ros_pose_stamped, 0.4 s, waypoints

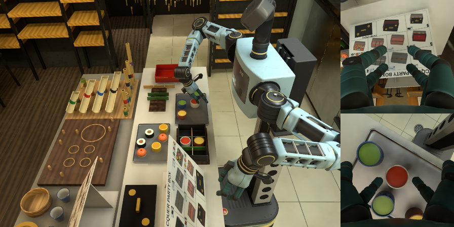R 248 -283 873, -40 -15 -91, -38 93 1, 112, tips 18 -79 124, 19 80 124, -19 36 132, -19 -35 132. L 298 480 1120, 32 -12 -94, 35 94 0, 34, tips 19 25 131, 19 -25 131, -19 -25 131, -19 25 131. Base. Camera 490 948 1898, -5 -73 -68, -99 11 -5
right_pose: {position: {x: 0.2483, y: -0.2829, z: 0.8729}, orientation: {x: 0.188, y: -0.958, z: 0.039, w: 0.214}}
right_gripper: {position: 0.1117}
right_thumb: {thumb_x: 0.0181, thumb_y: -0.0795, thumb_z: 0.1244}
right_index: {index_x: 0.0186, index_y: 0.0802, index_z: 0.1244}
right_middle: {middle_x: -0.0186, middle_y: 0.0362, middle_z: 0.1315}
right_ring: {ring_x: -0.0186, ring_y: -0.0355, ring_z: 0.1315}
left_pose: {position: {x: 0.2983, y: 0.4804, z: 1.1204}, orientation: {x: 0.173, y: 0.969, z: -0.031, w: 0.172}}
left_gripper: {position: 0.0335}
left_thumb: {thumb_x: 0.0186, thumb_y: 0.0247, thumb_z: 0.1310}
left_index: {index_x: 0.0186, index_y: -0.0250, index_z: 0.1311}
left_middle: {middle_x: -0.0186, middle_y: -0.0250, middle_z: 0.1311}
left_ring: {ring_x: -0.0186, ring_y: 0.0250, ring_z: 0.1311}
base: {forward: 0.0000, left: 0.0000, turn_left: 0.000}

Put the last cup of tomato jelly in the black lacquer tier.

right_pose: {position: {x: 0.2490, y: -0.2830, z: 0.8672}, orientation: {x: 0.183, y: -0.958, z: 0.040, w: 0.215}}
right_middle: {middle_x: -0.0186, middle_y: 0.0365, middle_z: 0.1315}
right_ring: {ring_x: -0.0186, ring_y: -0.0359, ring_z: 0.1315}
left_pose: {position: {x: 0.2982, y: 0.4804, z: 1.1205}, orientation: {x: 0.173, y: 0.969, z: -0.031, w: 0.172}}
left_gripper: {position: 0.0339}
left_thumb: {thumb_x: 0.0186, thumb_y: 0.0246, thumb_z: 0.1308}
left_index: {index_x: 0.0186, index_y: -0.0249, index_z: 0.1312}
left_middle: {middle_x: -0.0186, middle_y: -0.0249, middle_z: 0.1312}
left_ring: {ring_x: -0.0186, ring_y: 0.0249, ring_z: 0.1312}
base: {forward: -0.0001, left: 0.0000, turn_left: 0.000}
